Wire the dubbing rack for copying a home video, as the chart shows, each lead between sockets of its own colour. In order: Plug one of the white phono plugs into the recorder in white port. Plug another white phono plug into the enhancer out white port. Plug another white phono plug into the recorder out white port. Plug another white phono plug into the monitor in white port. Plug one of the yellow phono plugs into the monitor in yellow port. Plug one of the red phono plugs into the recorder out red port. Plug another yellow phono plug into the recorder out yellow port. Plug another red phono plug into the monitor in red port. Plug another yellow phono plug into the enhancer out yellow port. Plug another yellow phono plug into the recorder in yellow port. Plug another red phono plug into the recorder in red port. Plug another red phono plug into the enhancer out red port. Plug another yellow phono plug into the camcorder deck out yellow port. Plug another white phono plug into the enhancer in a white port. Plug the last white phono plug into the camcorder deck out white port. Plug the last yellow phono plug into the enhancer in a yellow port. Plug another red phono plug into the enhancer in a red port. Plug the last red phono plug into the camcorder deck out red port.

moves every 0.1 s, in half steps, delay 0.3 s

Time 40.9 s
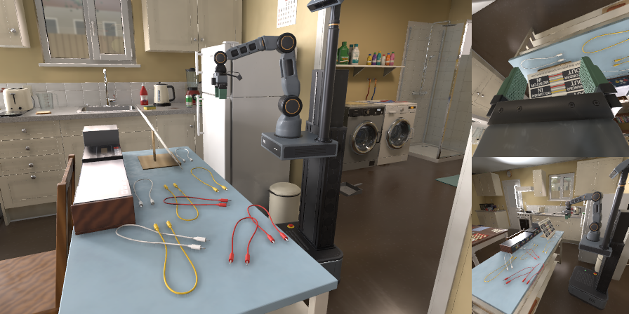C516 R480534647500600500524500403094e562466652

hold
B503500501
B512500503
B524500507
B535500510
B545501513
B553501515
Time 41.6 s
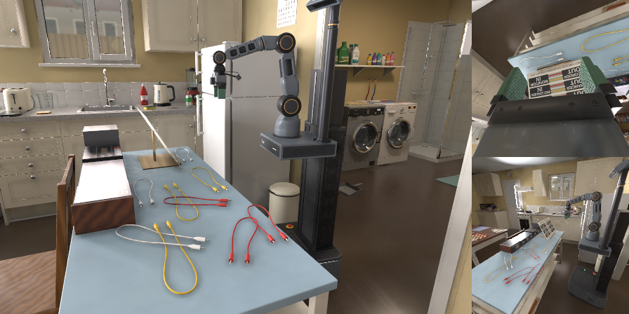C516 R475534645500600500525500403094e557466650

B560501516
B564501516
B565501518
B565501517
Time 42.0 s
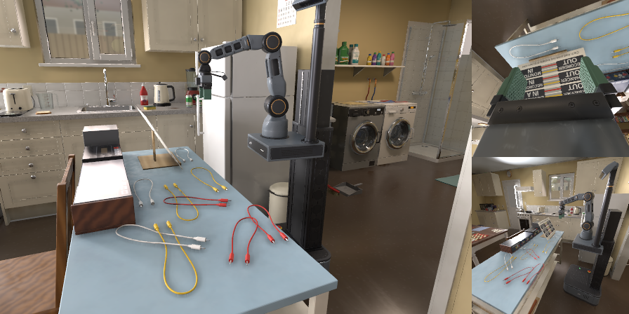C516 R451534632500600500530500405094e536466643

B563501517
B557501515
B550501513
B541500510
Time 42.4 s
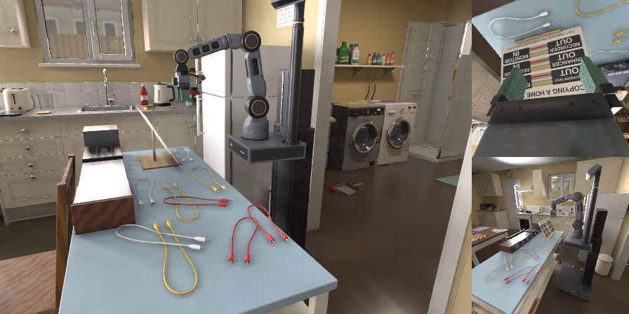C516 R426534617500600500535500406094e510466633

B530500508
B519500505
hold
hold
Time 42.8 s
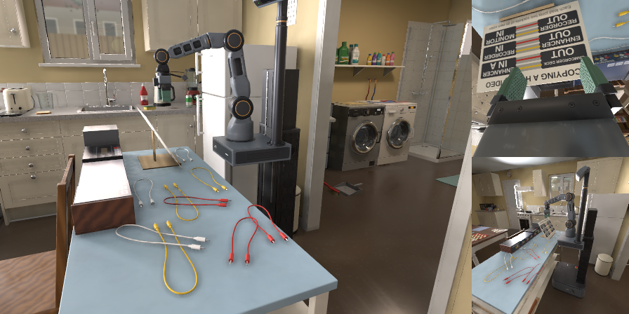C516 R411534609500600500538500407094e493466626

R501500503500504500460 B500500500
R486504506499518502460
R468506513499536506460
R457506522500556509500
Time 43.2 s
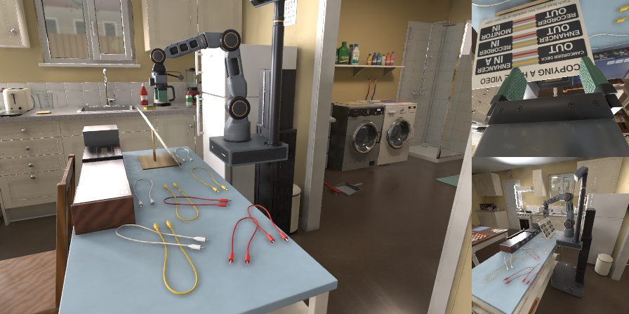C516 R411534608500600500537500407094e491466625

R447510527500570509460
R440512527501576512460
R441512530503576511467
R445510532511574508500
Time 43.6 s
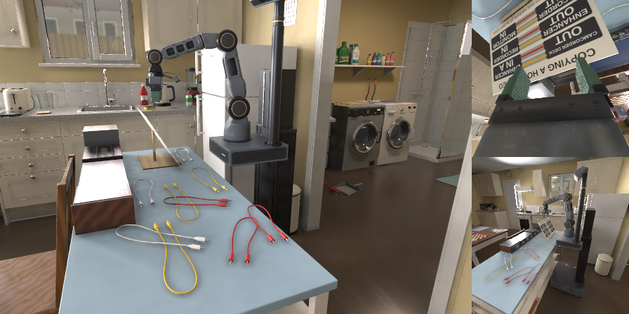C516 R400536613495600501491500400068e485467624

R444512534519576503500
R445512532521576500500
R445512532520574497500
R447518528520570492500
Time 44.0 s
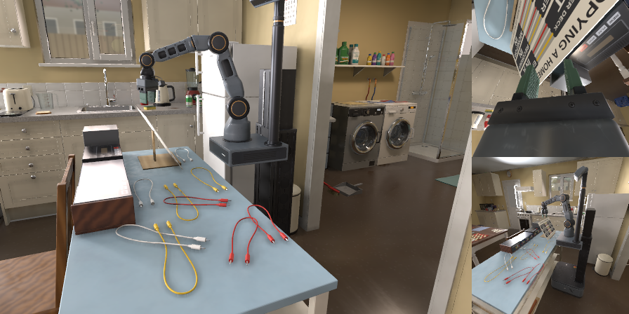C516 R388539620494599514439508421039e474470624

R452528522519558490500
R466534509514534487500
R480534499510512485500
R493522496508500484500
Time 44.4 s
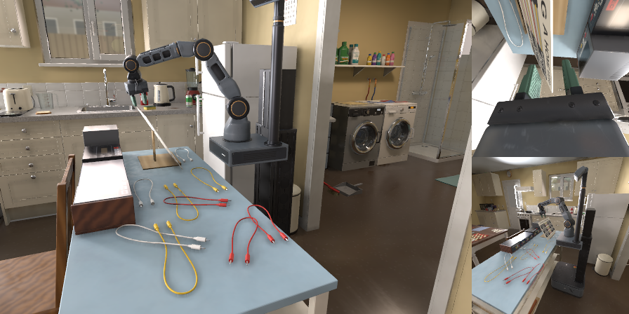C516 R378542625509596526412520456039e456479622

R499510497506498485500
R500502500503500490500
R500502500502500496500
hold
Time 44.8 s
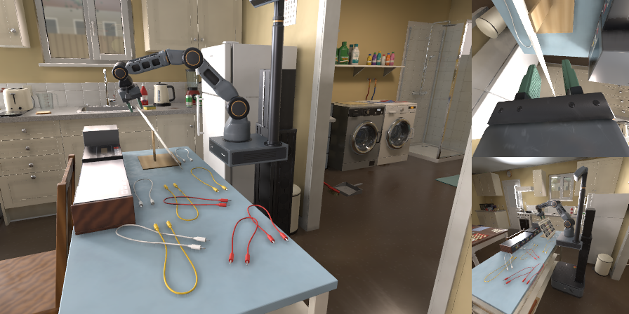C516 R375547624521593532413532463039e448487620

R500500500
hold
hold
R513512505503500495500
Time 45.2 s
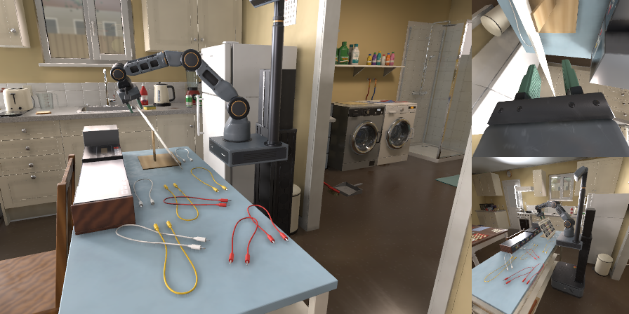C516 R375548625522592532414534463039e447488620

R527524512503500490495
R531532514505500487500
R527534512507500483490
R523534508507500483500
R519530508507500488500
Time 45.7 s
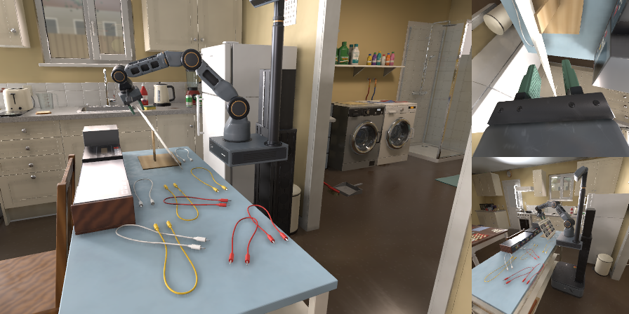C516 R380552627528590535416540464039e447487620

R511518506504500493500
R504506502
hold
R500498500500500500470
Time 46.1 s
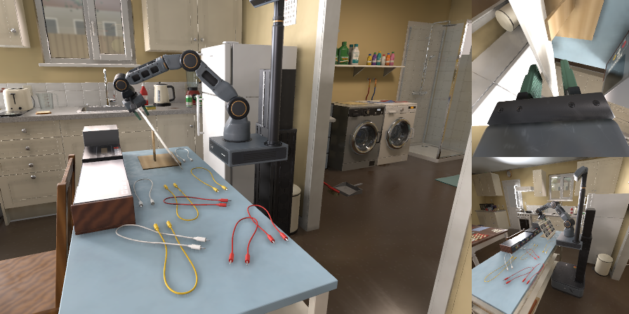C516 R384558628536585538420549466029e445489620

hold
hold
hold
hold
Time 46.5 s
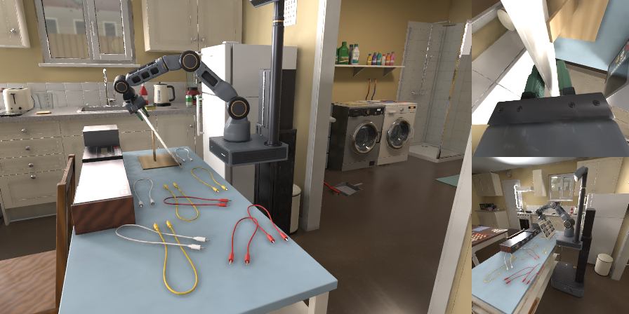C516 R384558628536585538420550466016e445489620

hold
hold
hold
R497482510
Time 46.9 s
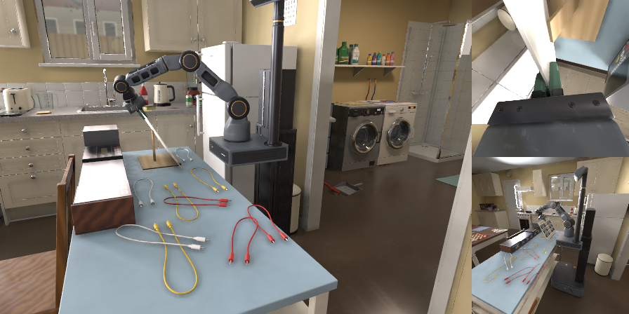C516 R384558628536585539420550466003e445489620

R491466522
R481470549
R471486573
R464496585
R464496585
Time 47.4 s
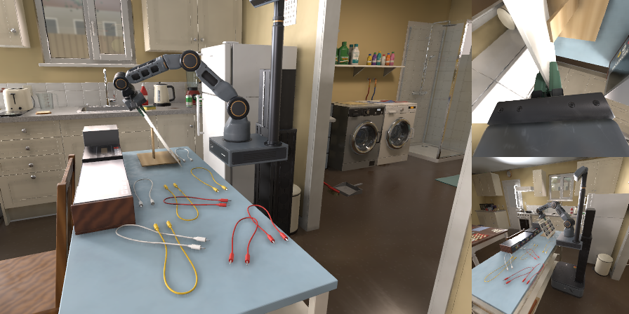C516 R381553633536585538420549465003e445489622

R468498582
R470500577
R477506556
R485510533
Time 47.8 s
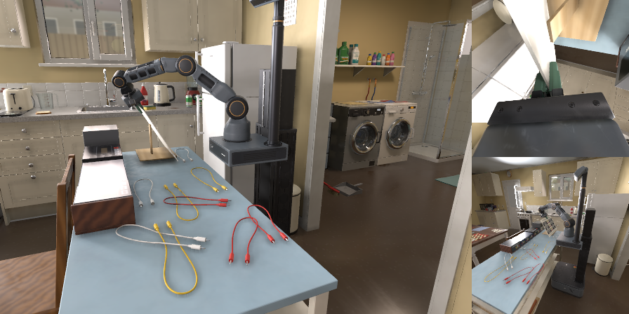C516 R373553652536585538420549465003e439496630

R495508513
hold
hold
hold
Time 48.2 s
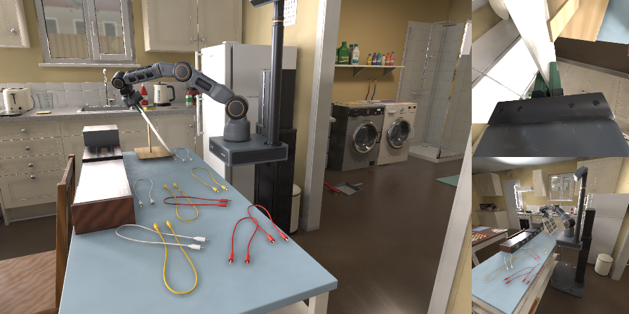C516 R370555660536585538420549465003e436501634

R501498498502500496500
R500502500
R500506500
R500506500
R503506499499500497500
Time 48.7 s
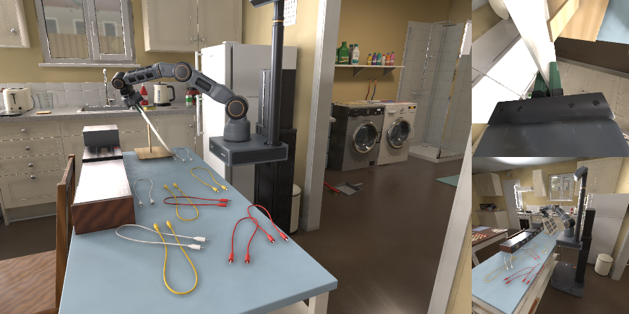C516 R370555660536585539420550466003e435502634

R501508498
R501506498
R500504500
R502506501
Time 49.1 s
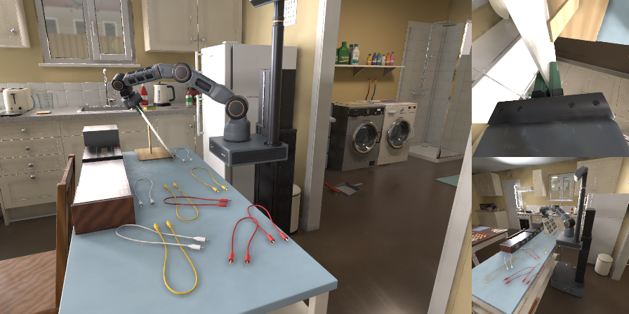C516 R370557660537585539421550466003e435502634

R500498500
hold
hold
hold
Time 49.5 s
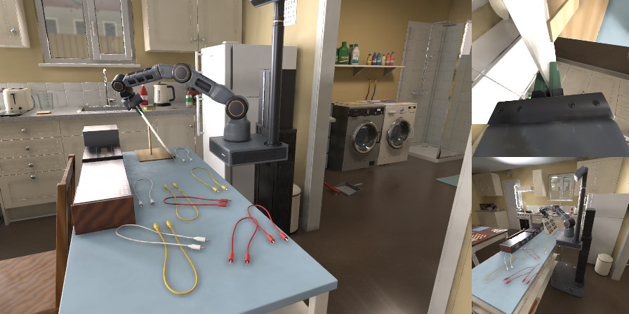C516 R370558660536585539420550466003e435503634

hold
hold
R502500501500500500527
hold
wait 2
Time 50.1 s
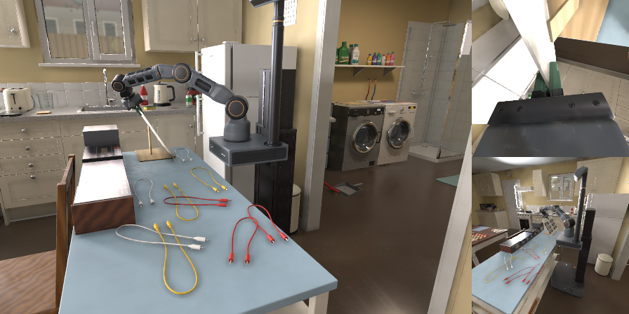C516 R370558660536585539420550466003e435502634

hold
hold
hold
hold
hold
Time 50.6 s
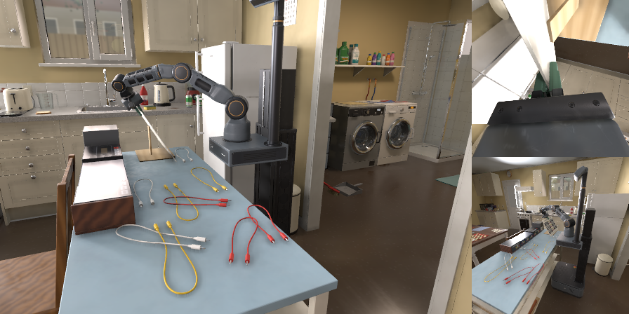C516 R370558660537585539420550466012e435502634

hold
hold
hold
R483474493496500512508
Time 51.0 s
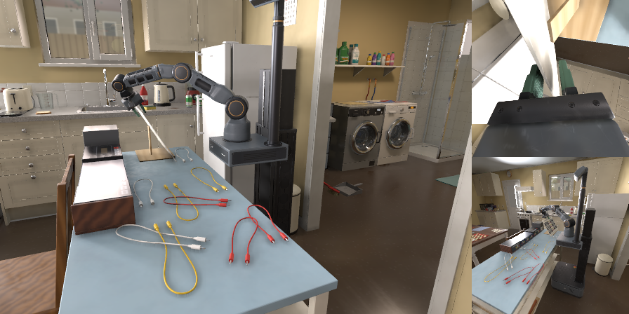C516 R370558660537585539421550466030e435502634

R471446487490500524500
R476424485486496531500
R491420491483488532492
R518452491481468526500
R541492488482450522500
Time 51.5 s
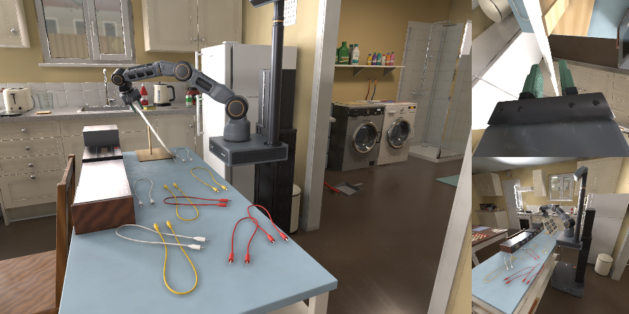C516 R365546658520593532414532460037e438498634

R554514483481440519500
R560524480475430516500
R567536477473420513500
R566546474482416504500
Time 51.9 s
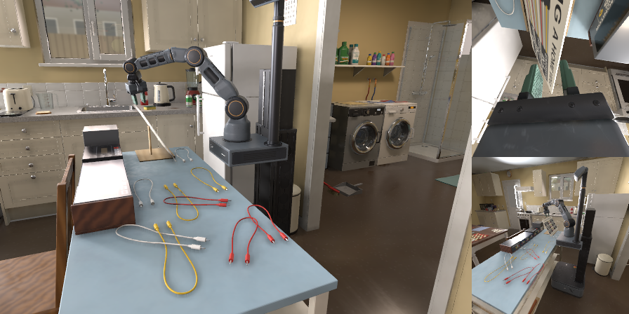C516 R373543656497597523428514432023e456479633

R561556471493414496500
R556562471499412493500
R556564471499412493500
R557566469499412493500
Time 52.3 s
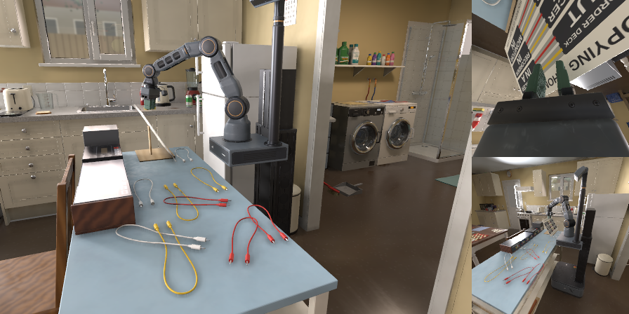C516 R386553650485599503481500402022e471472633

R557566469501412494500
R556568471504412493500
R555566473506412494500
R557566474505414496500
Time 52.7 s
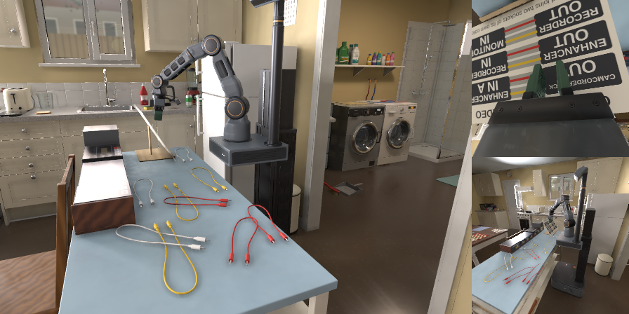C516 R399567644491599495545500411022e473471633

R558566472504412497500
R558566472504412497500
R558566472506412497500
R557564474507414499500
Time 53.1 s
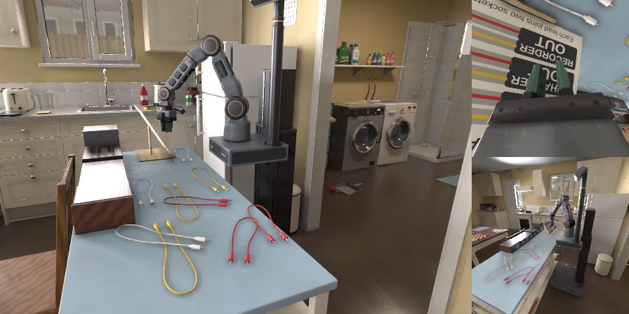C516 R413584637498600495593500465022e471471632

R553560476504420500500
R541546483504438500500
R526530489502460501500
R514516494500480500500
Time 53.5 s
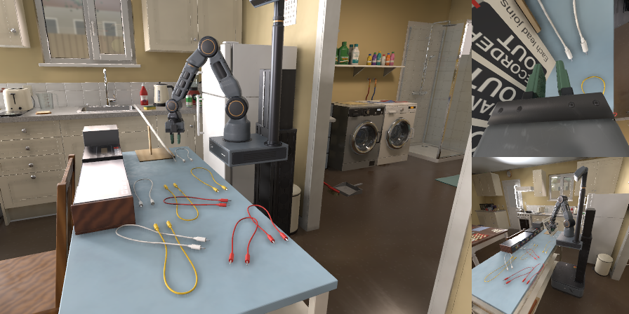C516 R423596632500600498598500519022e466473630

R506506497500492500500
hold
R500500500
R500500500500500500500
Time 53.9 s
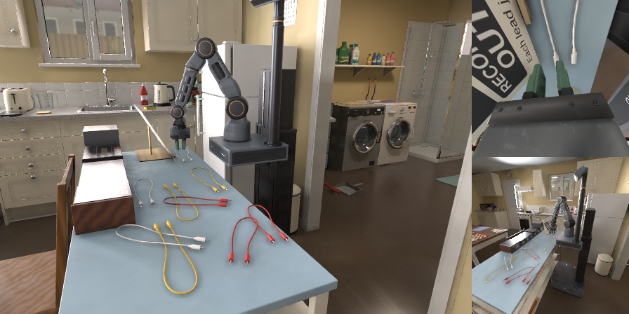C516 R427600631500600500592500538022e464474629

hold
R500500500
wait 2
R508526502
R517554502
R514562503
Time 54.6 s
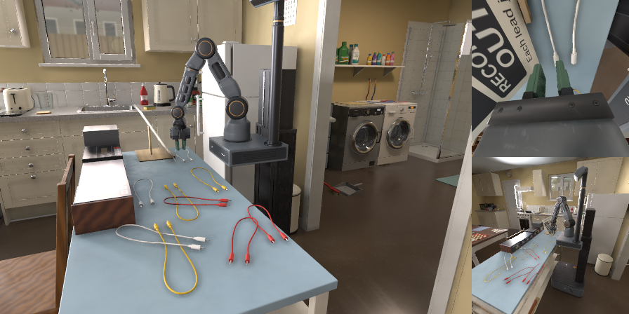C516 R427600631500600500592500538022e464474629

R510550503
R506528501
hold
hold
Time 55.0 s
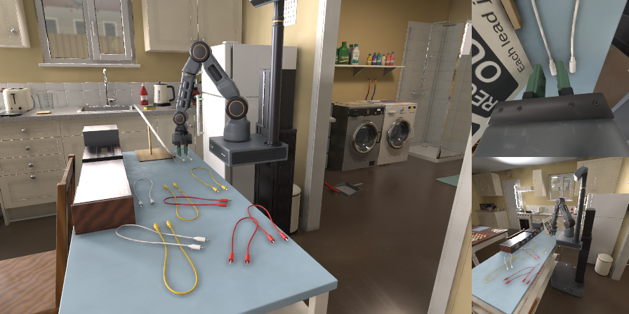C516 R430612631500600500592500538022e454481630

R500500500
hold
R500502500
R500502500
R500502500
R500502500
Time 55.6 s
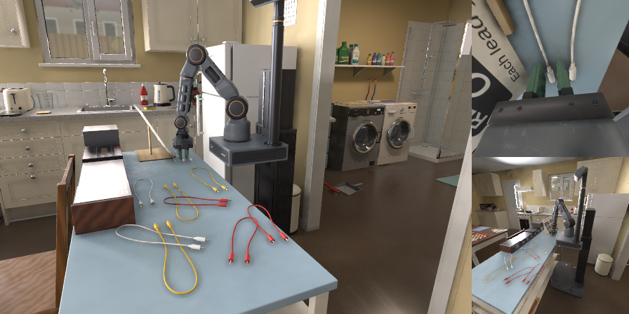C516 R430613631500600500592500538022e453482630

R500504500
hold
R500502500
R500502500
